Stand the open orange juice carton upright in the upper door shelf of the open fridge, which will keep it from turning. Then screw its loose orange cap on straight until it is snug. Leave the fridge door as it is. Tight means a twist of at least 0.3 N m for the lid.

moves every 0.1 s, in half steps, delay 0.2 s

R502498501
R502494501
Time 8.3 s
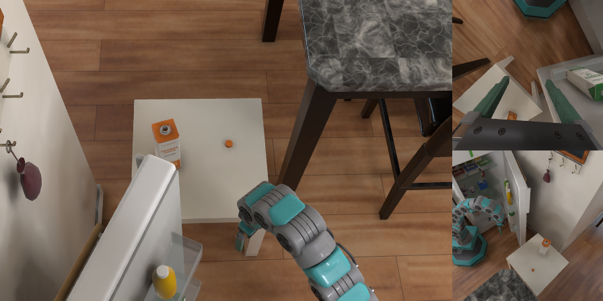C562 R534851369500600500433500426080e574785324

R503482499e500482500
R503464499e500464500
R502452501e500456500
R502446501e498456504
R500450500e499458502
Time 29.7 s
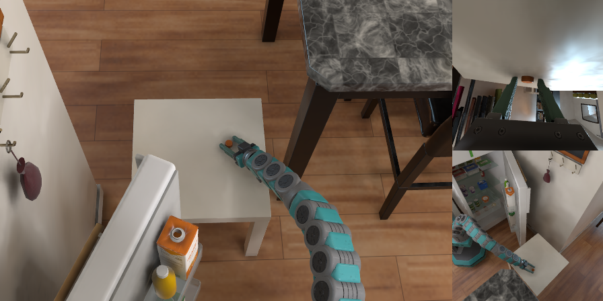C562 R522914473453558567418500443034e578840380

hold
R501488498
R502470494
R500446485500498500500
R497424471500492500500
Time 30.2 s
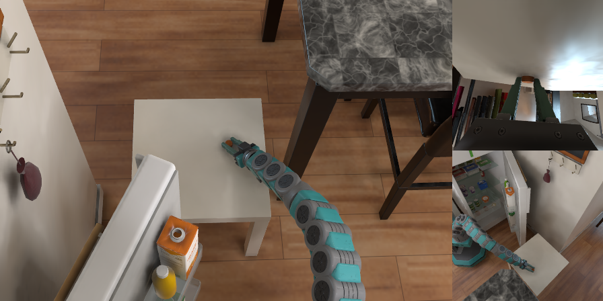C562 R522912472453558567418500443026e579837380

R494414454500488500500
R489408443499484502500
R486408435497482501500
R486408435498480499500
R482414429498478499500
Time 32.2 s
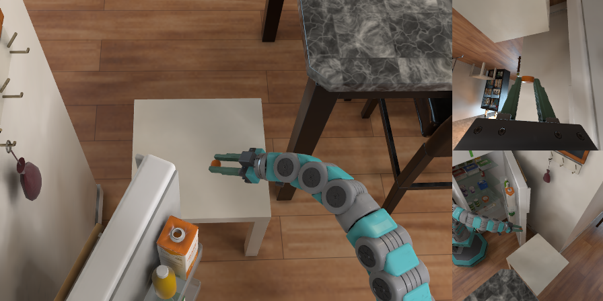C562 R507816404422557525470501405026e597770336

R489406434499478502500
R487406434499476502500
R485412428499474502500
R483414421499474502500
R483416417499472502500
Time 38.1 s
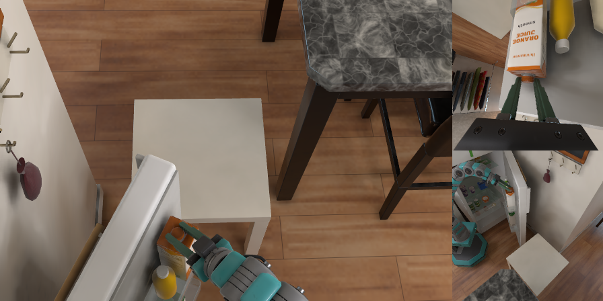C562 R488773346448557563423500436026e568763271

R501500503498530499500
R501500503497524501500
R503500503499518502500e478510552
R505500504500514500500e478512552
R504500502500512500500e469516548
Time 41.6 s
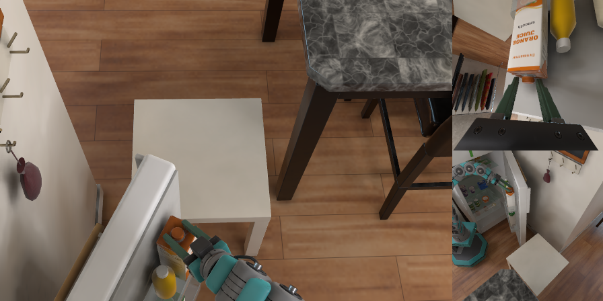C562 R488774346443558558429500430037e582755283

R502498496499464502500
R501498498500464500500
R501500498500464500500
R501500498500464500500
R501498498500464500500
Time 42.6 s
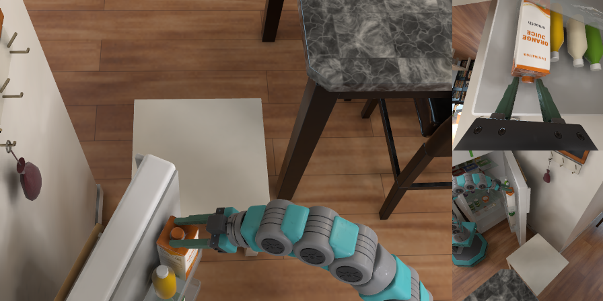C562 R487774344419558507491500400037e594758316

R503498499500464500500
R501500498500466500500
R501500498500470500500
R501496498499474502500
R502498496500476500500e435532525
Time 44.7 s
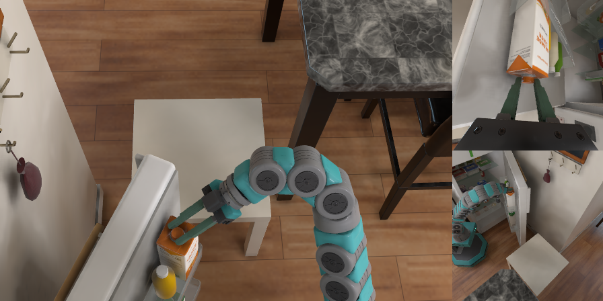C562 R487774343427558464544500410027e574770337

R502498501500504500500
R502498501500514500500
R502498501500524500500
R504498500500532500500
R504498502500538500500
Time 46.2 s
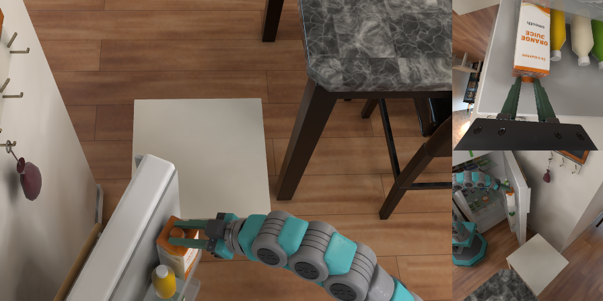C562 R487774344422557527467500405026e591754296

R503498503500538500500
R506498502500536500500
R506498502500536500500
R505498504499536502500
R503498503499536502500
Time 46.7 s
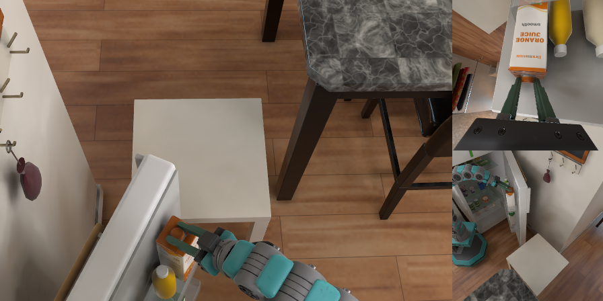C562 R488774345437557552437501423026e581756280

R505498504500536500500
R504498502500536500500
R504498502499536502500
R506500502499536502500
R505500504499534502500
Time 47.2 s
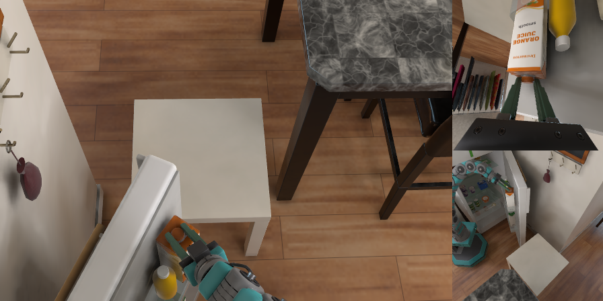C562 R488774345458557571414501449026e567761274

R502500505500528500500
R502498505500524500500e444526544
R505498504499522502500e446526540
R505498504499518502500e453522524
R507498505499514502500e461512505
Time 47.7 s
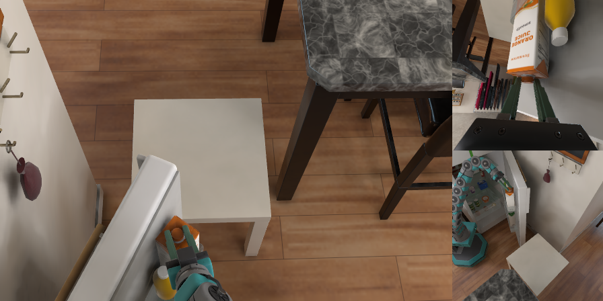C562 R489774346478557579404501473026e553768282

R504498502500512500500e468506489
R503500499500510500500e477504484
Re489502489
hold
hold
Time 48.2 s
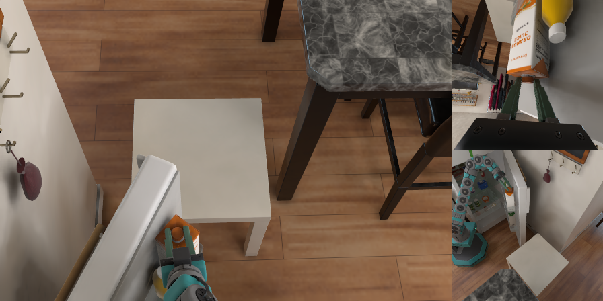C562 R489774346486557581402500482026e546770281

R504500502500500500511
hold
hold
hold
hold
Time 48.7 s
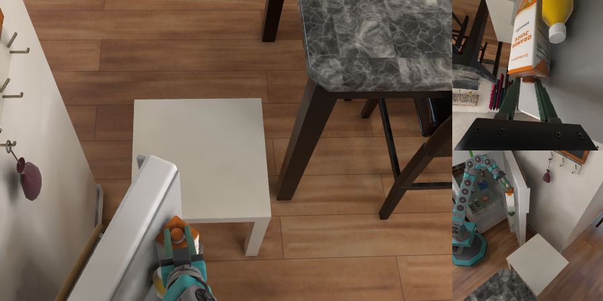C562 R489774346486557581402500482037e546769281

R502498501500492500500
R500498500500482500500
R503494497499474502500
R500496496499466502500
R500496496499462502500
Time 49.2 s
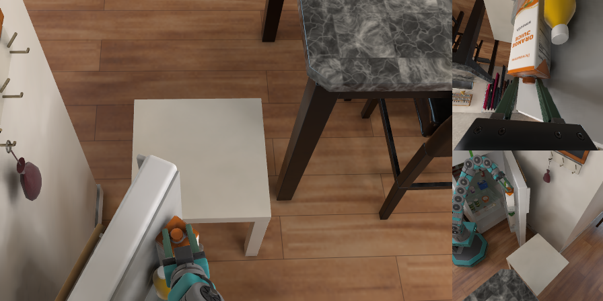C562 R489774346477558578404501472037e555764278

R500496496499462502500
R502494496499462502500
R499496497500462500500
R500494496502462501500
R499498497499462502500
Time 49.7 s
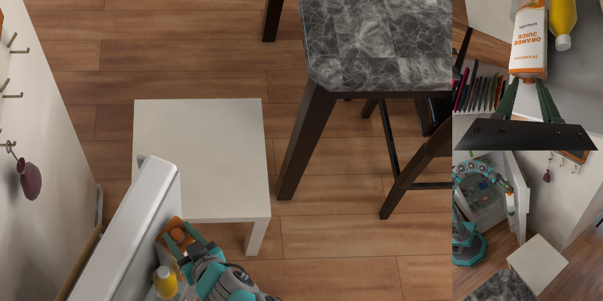C562 R488774346452558566419500441037e574757279

R502496496499462502500
R501496498500462500500
R501496498500462500500
R501498498499462502500
R501500498499464502500
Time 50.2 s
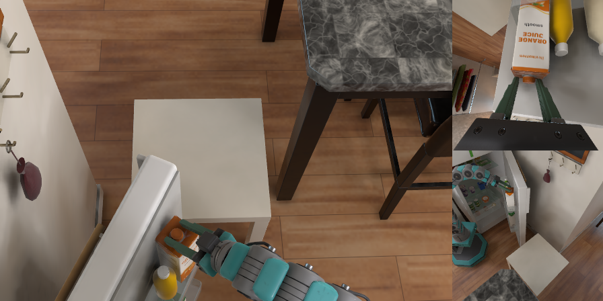C562 R488774345430558542448500415037e588754291

R501500498500464500500
R501500498500462500500
R501498498500462500500
R501496498500464500500
R501498498500464500500
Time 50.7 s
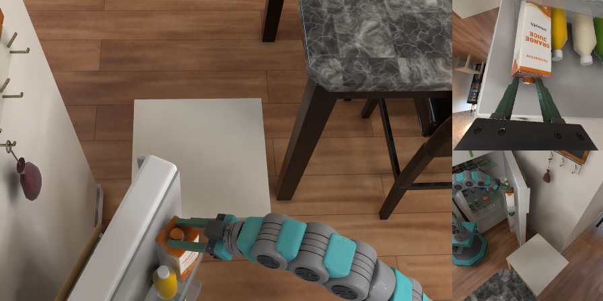C562 R487774344420558518478500403037e595756309

R501500498500464500500
R503500499500464500500
R502498496499464502500
R503498497499464502500
R501498498500468500500
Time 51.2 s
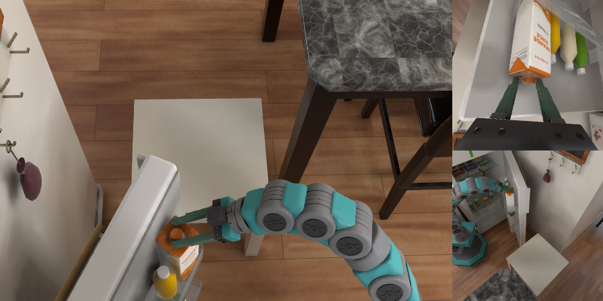C562 R488774344419557487516499401037e591762324

R501500498500472500500e443524526
R502498496500474500500e440528524
R503496497500480500500e442526525
R502498496500484500500e458522528
R502496494502486501500e479510528
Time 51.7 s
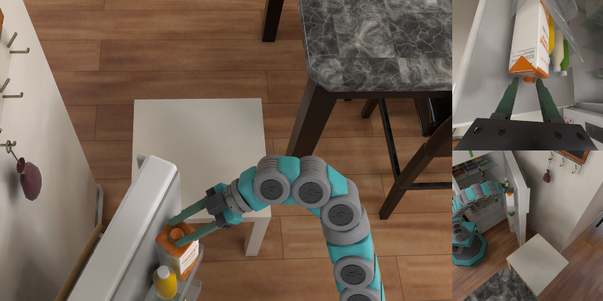C562 R487773344424557470537500407037e576768332

R503498499500488500500e492506529
hold
hold
hold
hold
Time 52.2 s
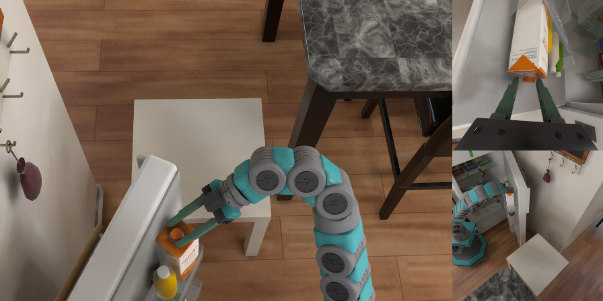C562 R487773343426557464544500410037e574770337

hold
R504500502500500500463
hold
R503498499
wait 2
R502498501500506500500
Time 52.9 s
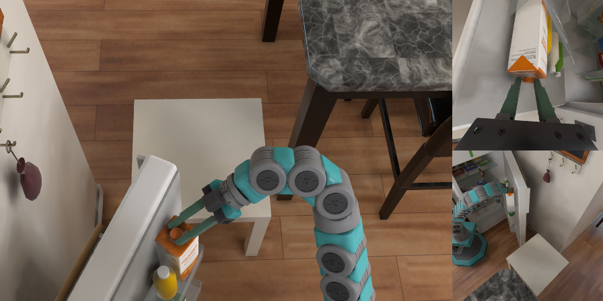C562 R487774343427557464544500410027e574770337

R503498499500514500500
R504496500500524500500
R504496500498532499500
R504498500498536499500
R504498502500538500500
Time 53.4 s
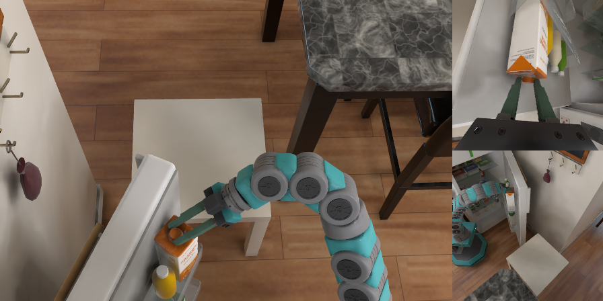C562 R487774343422557476530500404026e585762328

R504498502500538500500
R504496502498538499500
R504496502498536499500
R506496502498536499500
R506496502498538499500
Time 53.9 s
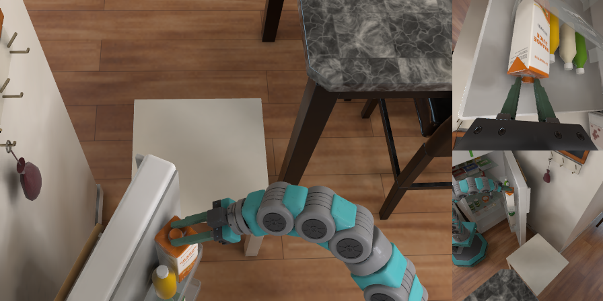C562 R487774343418557501499500400026e593756312

R506496502500538500500
R504496502500536500500
R504496502498536499500
R504496502498536499500
R506496502500536500500
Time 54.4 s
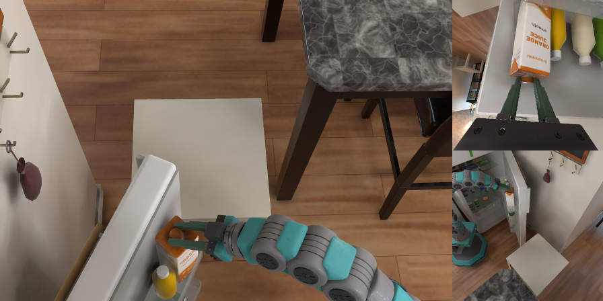C562 R487774344425558532462500408026e590754293

R506496502499536502500
R506496502499536502500
R504496502500536500500
R504496502500536500500
R504496502499536502500
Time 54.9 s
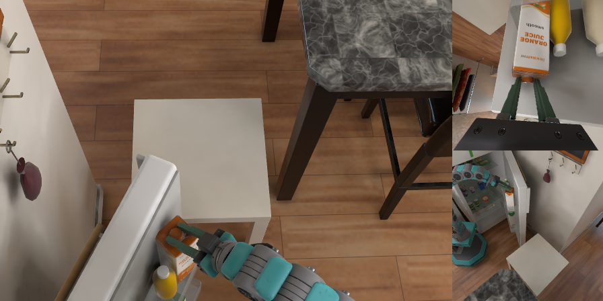C562 R488774345438558553435500424026e579756278

R503496503499536502500
R503496503501538503500
R505496504501538503500
R506496502502536501500
R505496504502532501500
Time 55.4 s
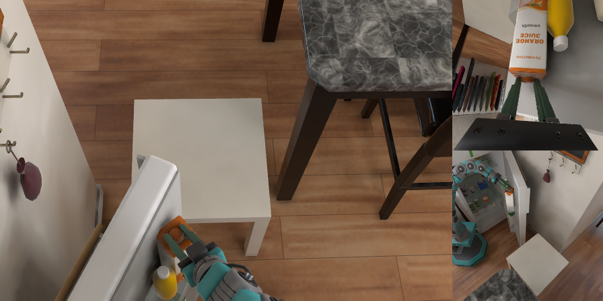C562 R488774345459558571414500449027e565762274

R505496504499528502500
R505496504499524502500e443532547
R506496507501518503500e452528532
R507496503501516503500e459518509
R507498503500514500500e467510495
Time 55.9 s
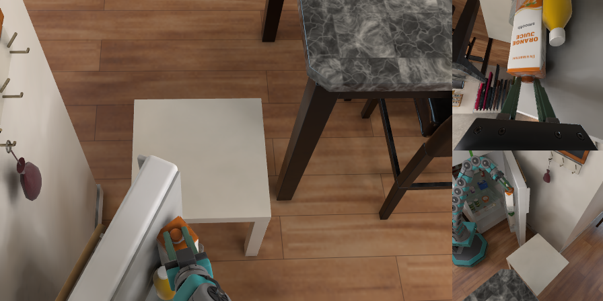C562 R488774345477558578404500472027e552769283

Re476508494
hold
hold
hold
R506498502502504501516
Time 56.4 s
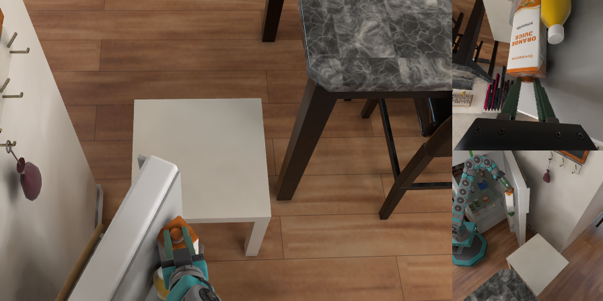C562 R488774345481558579403500477026e549769282

hold
R504498500
R503500499500502500500
hold
R504498500
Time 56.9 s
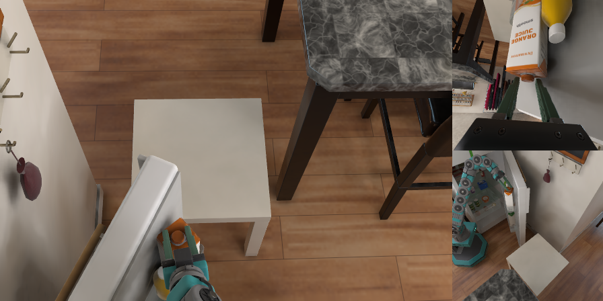C562 R489774345482557580402500478042e548769281

R503496499500498500500
R503494497500492500500
R508492492500482500500
R516492487498474499500
R521490485498468499500
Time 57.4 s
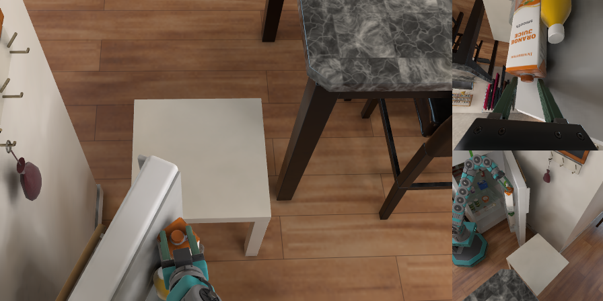C562 R488773345479557579403500474042e554766278

R527492483496464498500
R533492479496462500500
R539490480496462498500
R541492480494462498500
R541494480494460498500
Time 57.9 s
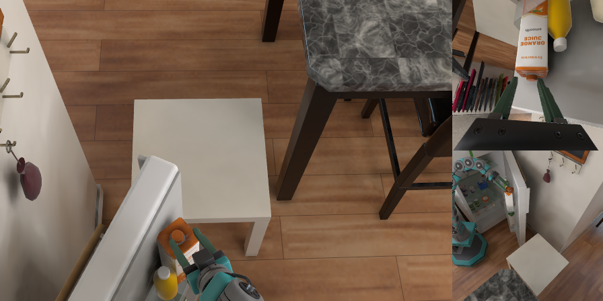C562 R495771341456559568416500445042e579756273

R541494480495462496500
R544494479496466494500
R538494483497470497500
R528496490497478497500
R518498494499486497500
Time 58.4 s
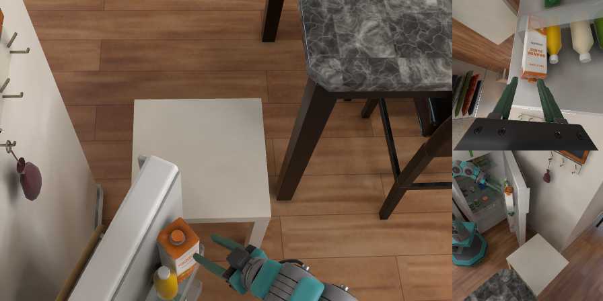C562 R506770335438563547440500420042e601751280

R508500497
R504498500498500499500
hold
R501500503
hold
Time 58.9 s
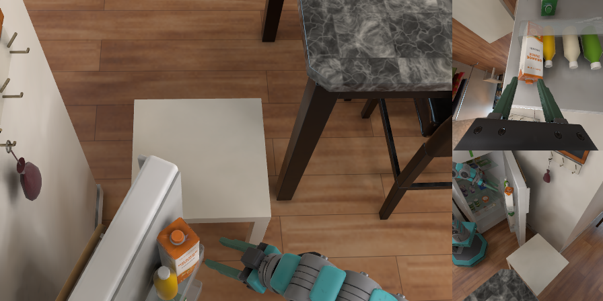C562 R509769334435564540447500415042e604751282

hold
R503498503
hold
hold
hold
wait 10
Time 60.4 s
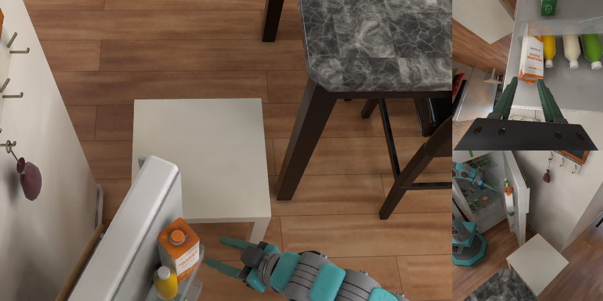C562 R509769334435564540447500415042e604750283

hold
hold
hold
hold
hold
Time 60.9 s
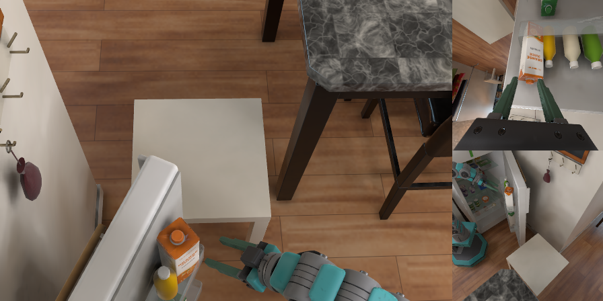C562 R509769334435564540447500415042e604750283

done
